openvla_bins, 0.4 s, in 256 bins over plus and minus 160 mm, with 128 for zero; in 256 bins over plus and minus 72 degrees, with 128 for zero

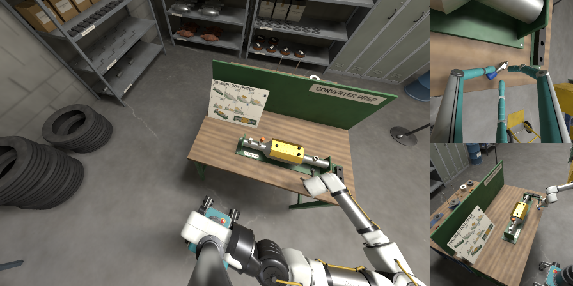R 614 268 906, 52 23 82, 67 48 -56, 35, tips 0 -24 199, 21 12 200, -21 12 200. Base. Camera 989, -1 -46 -89

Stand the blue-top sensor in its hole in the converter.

128 139 150 128 128 129 51 128 128 128 128 128 128 128 128 128 128 128 128
